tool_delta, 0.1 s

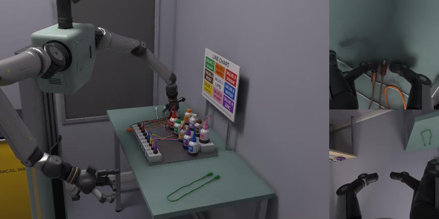R -145 765 1058, 88 47 6, -7 1 100, 24, tips 0 -22 129, 23 99 132, 0 20 131, -23 102 129. L 95 990 2214, 11 97 20, 49 12 -86, 23, tips 0 20 128, 23 -102 129, 0 -20 131, -23 -103 129. Base. Camera 993, 1 39 92, 100 -3 0

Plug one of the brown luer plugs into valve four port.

R500500500500500500499t500500500i500504496m500500500r500499500 L499499502500500500503t500503502i500501501m500500500r500501500 B500500500
